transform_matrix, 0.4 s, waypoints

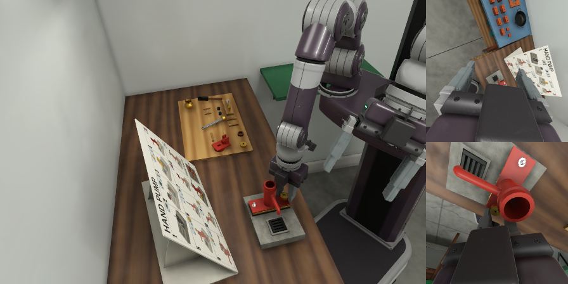R 403 -89 66, 0 0 -100, 18 -98 0, 29. L 518 142 402, 51 -5 -86, 42 -86 30, 94. Base. Camera 909 292 815, -43 -62 -66, -77 63 -8
right matrix: 0.983 0.182 0.002 0.403 0.182 -0.983 0.002 -0.089 0.002 -0.002 -1.000 0.066; gripper: 0.029
left matrix: 0.756 0.416 0.505 0.518 0.508 -0.860 -0.052 0.142 0.413 0.296 -0.861 0.402; gripper: 0.094
base: 0.000 0.000 0.000

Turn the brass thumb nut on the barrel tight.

right matrix: 0.838 0.545 0.002 0.405 0.545 -0.838 -0.004 -0.092 -0.001 0.004 -1.000 0.067; gripper: 0.000
left matrix: 0.756 0.416 0.505 0.518 0.508 -0.860 -0.051 0.142 0.413 0.295 -0.862 0.402
